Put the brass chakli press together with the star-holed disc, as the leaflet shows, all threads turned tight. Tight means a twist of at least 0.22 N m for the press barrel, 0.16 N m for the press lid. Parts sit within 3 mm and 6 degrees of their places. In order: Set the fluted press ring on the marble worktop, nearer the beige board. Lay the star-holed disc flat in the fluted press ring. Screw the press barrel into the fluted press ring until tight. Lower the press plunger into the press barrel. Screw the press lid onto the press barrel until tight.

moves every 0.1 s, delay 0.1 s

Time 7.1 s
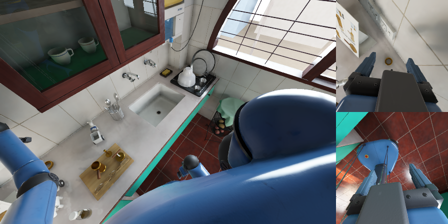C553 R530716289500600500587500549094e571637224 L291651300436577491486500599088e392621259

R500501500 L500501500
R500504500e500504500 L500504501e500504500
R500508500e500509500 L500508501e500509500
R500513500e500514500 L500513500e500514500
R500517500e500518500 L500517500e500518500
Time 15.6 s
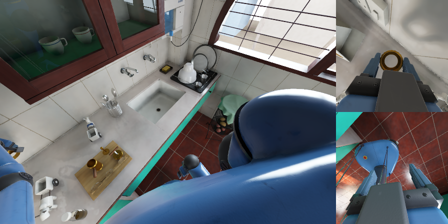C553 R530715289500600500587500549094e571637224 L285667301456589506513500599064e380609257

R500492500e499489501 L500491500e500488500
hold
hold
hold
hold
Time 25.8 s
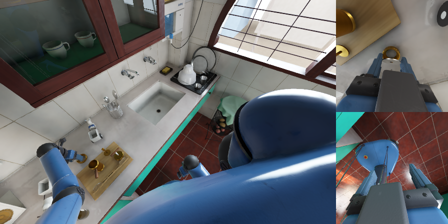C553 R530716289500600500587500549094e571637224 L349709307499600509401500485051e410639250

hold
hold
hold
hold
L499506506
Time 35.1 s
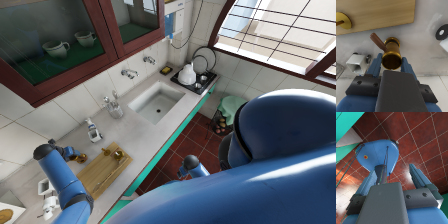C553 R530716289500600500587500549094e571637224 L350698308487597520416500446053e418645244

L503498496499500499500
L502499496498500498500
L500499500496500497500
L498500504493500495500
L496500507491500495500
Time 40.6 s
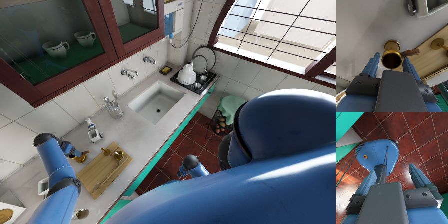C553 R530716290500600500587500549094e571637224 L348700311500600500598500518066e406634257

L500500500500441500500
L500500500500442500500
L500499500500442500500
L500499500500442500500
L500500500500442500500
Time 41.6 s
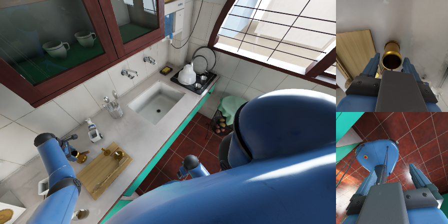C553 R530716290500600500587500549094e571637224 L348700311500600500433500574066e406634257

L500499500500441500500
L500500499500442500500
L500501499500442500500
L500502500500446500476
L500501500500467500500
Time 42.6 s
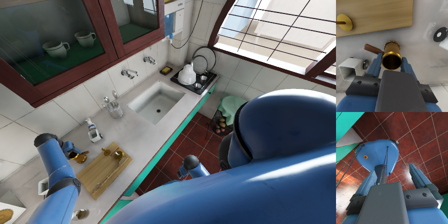C553 R530716290500600500587500549094e571637224 L348701311500600500417500444053e406633257

hold
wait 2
L500502500500525500500
L500504500500550500500
L500505500500558500500
L500505500500559500500
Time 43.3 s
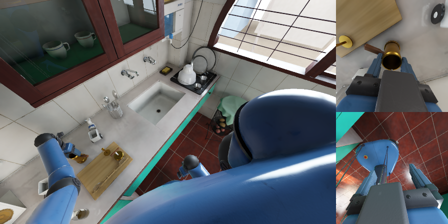C553 R530716290500600500587500549094e570637224 L347701311500600500401500489053e405633257

L501505500500559500500
L501505500501559500500
L501505500501559500500
L501505500500559500500
L501505500500558500500
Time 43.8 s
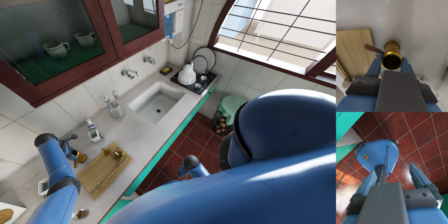C553 R530716290500600500587500549094e571637224 L347701311500600500447500585053e405633257

L501505500500559500500
L501505499500559500500
L501505499500559500500
L501505499500559500500
L501505499500559500500
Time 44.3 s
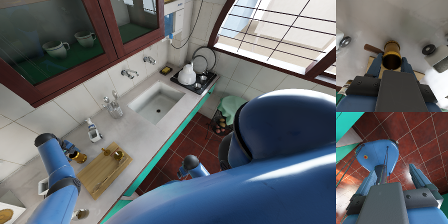C553 R530716290500600500587500549094e571637224 L347701311500600500554500584053e405633257

L501505499500558499500
L501505499500558499500
L501505499500559500500
L501505499500559500500
L501505499500559500500
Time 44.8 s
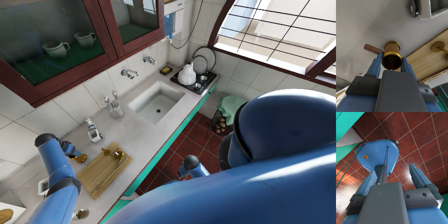C553 R530716290500600500587500549094e570637224 L347701312500600500599500488053e405633257

L501505499500558500500
L500505499500559500500
L500505499500559500500
L500505499500559500500
L500504499500558500500
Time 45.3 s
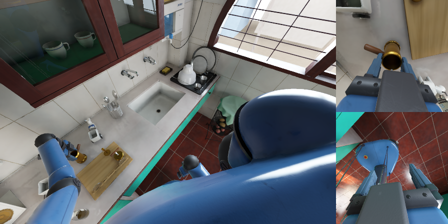C553 R530716290500600500587500549094e570637224 L347701312500600500533500405053e405633257

L500503499500558500500
L500502499500555500513
L500501499500534500500
L500501500500512500500
hold
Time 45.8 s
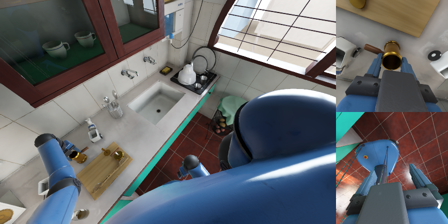C553 R530716289500600500587500549094e571637224 L348701311500600500450500413053e406634257

hold
hold
L500499500500496500500
L500498500500475500500
L500497500500453500500
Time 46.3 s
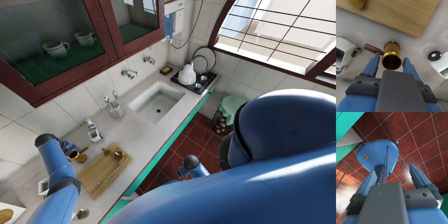C553 R530716290500600500587500549094e571637224 L348701311500600500464500407066e406634257

L500498499500444500500
L500499499500442500500
L500500500499441500500
L500500500499442500500
L501499500500442500500
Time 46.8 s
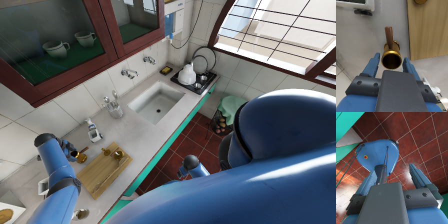C553 R530716290500600500587500549094e571637224 L348700311500600500559500419066e406634257

L501500500500442500500
L500500500500441500500
L500499500500442500500
L500500500500442500500
L500500500500442500500
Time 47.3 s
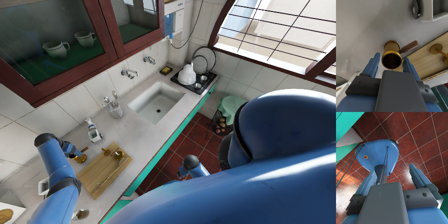C553 R530716290500600500587500549094e571637224 L348700311500600500598500518066e406634257

L500500500500442500500
L500500500500441500500
L500500500500442500500
L500499500500442500500
L500499500500442500500
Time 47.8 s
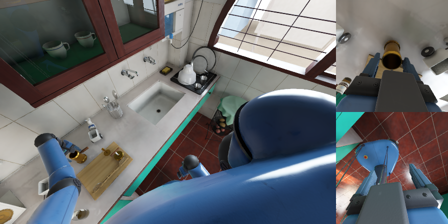C553 R530716290500600500587500549094e571637224 L348700311500600500527500596066e406634257

L500500500500442500500
L500500500500442500500
L500500500500442500500
L500500499500442500500
L500500499500441500500
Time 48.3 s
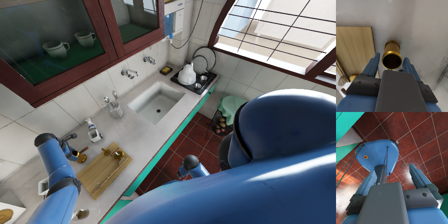C553 R530716290500600500587500549094e571637224 L348700311500600500425500566066e406633257

L500499500500441500500
L500500500500442500500
L501501500500442500500
L501502500500446500476
L500501500500467500500
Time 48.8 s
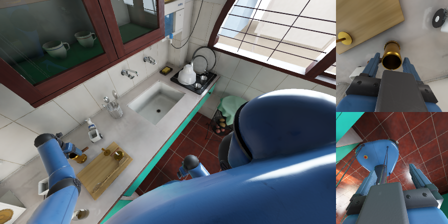C553 R530716290500600500587500549094e571637224 L348701311500600500408500461066e406634257

L500500500500489500500
hold
hold
hold
hold
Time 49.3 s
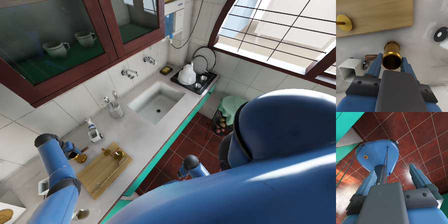C553 R530716290500600500587500549094e571637224 L348701311500600500417500445053e406634257

hold
L500502500500525500500
L500504500500550500500
L500505500500557500500
L500505500500558500500
L500505500500559500500
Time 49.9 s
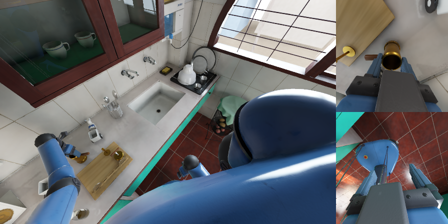C553 R530716290500600500587500549094e570637225 L347701312500600500401500511053e405633258

L501505500500559500500
L501505500500559500500
L501505500500559500500
L501505500501559500500
L501505499501558500500
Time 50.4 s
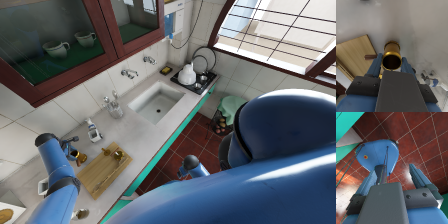C553 R530716290500600500587500549094e571637224 L347701312500600500468500595053e405633258

L501505499500558500500
L501505499500559499500
L501505499500559499500
L501505499500559500500
L501505499500559499500
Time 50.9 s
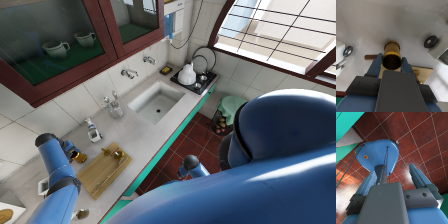C553 R530716290500600500587500549094e570637224 L347701312499600500571501571053e405633257

L501505499500559499500
L500505498500559499500
L500505498500559499500
L500505498500558499500
L500505499500558500500
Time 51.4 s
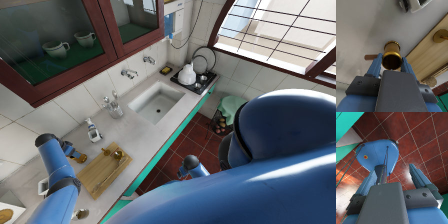C553 R530716290500600500587500549094e570637224 L347701312500600500594500467053e405633257

L500505499500559500500
L500505499499559500500
L499505499499559500500
L499505499499559500500
L500503499499558500500
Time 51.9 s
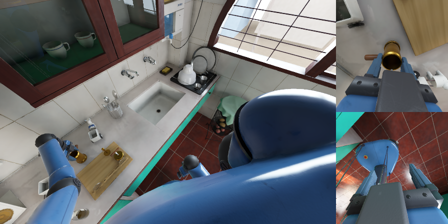C553 R530716290500600500587500549094e570637224 L347701312500600500511500401053e405633257

L500502499500554500513
L500501499500534500500
L500501499499512500500
hold
L500499500500496500500
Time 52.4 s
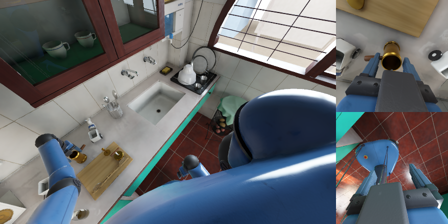C553 R530716290500600500587500549094e571637224 L348702311500600500449500414066e406633257

L500498500500478500500
L500497500500458500500
L500498500500449500500
L500499500500448500500
L500500500500448500500
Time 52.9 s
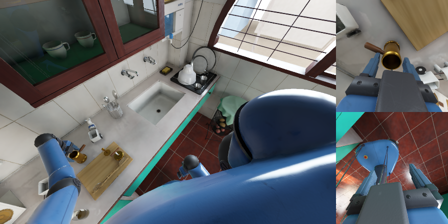C553 R530716290500600500587500549094e571637224 L348701311500600500511500401066e406633257

L500500500500448500500
L500500500500448500500
L500499500500448500500
L501500500499448500500
L501500500499448500500
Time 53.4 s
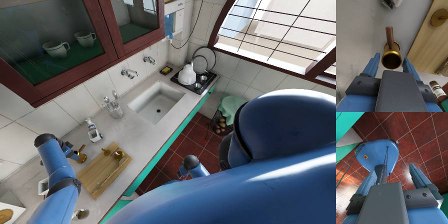C553 R530716290500600500587500549094e571637224 L348701311500600500590500456066e406634257

L500500500500448500500
L500500500500448500500
L500500499500448500500
L500500500500448500500
L500502500500448500500
